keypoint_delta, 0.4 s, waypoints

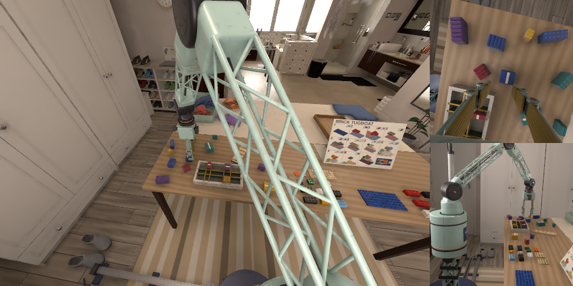R -151 694 666, 1 100 -1, 5 1 100, 66. Base. Camera 783, 0 67 74, 100 0 0

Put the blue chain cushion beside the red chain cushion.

R476506516496501504496499504 B500501500
